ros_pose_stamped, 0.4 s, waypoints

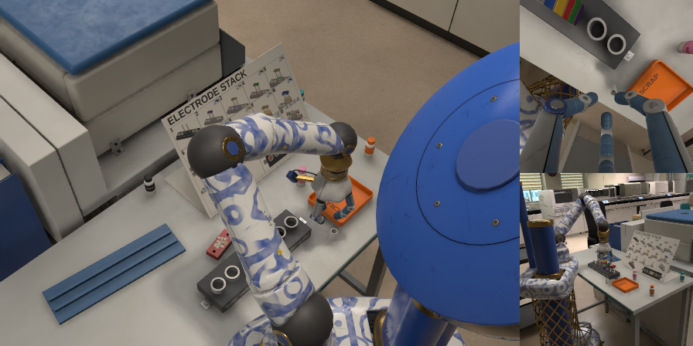R -52 -341 980, 1 1 -100, -71 -71 -1, 29, tips 0 -23 146, 20 11 146, -19 12 146. Base. Camera 173 466 2111, -5 -64 -77, -100 8 0
pose: {position: {x: -0.0516, y: -0.3412, z: 0.9800}, orientation: {x: -0.924, y: 0.382, z: -0.002, w: 0.007}}
gripper: {position: 0.0294}
thumb: {thumb_x: 0.0000, thumb_y: -0.0228, thumb_z: 0.1464}
index: {index_x: 0.0197, index_y: 0.0110, index_z: 0.1464}
middle: {middle_x: -0.0194, middle_y: 0.0116, middle_z: 0.1464}
base: {forward: 0.0000, left: 0.0000, turn_left: 0.000}

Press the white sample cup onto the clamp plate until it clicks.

pose: {position: {x: -0.0772, y: -0.3452, z: 0.9282}, orientation: {x: -0.970, y: 0.241, z: 0.003, w: 0.005}}
gripper: {position: 0.0299}
thumb: {thumb_x: 0.0000, thumb_y: -0.0228, thumb_z: 0.1463}
index: {index_x: 0.0196, index_y: 0.0110, index_z: 0.1465}
middle: {middle_x: -0.0197, middle_y: 0.0118, middle_z: 0.1466}
base: {forward: 0.0000, left: -0.0001, turn_left: 0.000}
